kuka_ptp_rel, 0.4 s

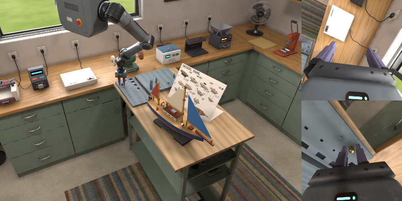R joints 44 19 -113 86 -46 -40 116, 229 -76 39, 0 0 -100, -55 84 0, 29. L joints -23 129 0 128 -63 26 124, 266 428 459, -34 5 -94, 21 98 -3, 94. Torso joints 772. Base. Camera -1086 -1343 1237, 64 47 -61, 59 -81 0

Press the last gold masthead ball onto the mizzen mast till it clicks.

R: PTP_REL {A1 -0.39, A2 -0.28, A3 -0.15, A4 -0.95, A5 0.69, A6 0.27, A7 -0.68}
R: GRIP(0.0)
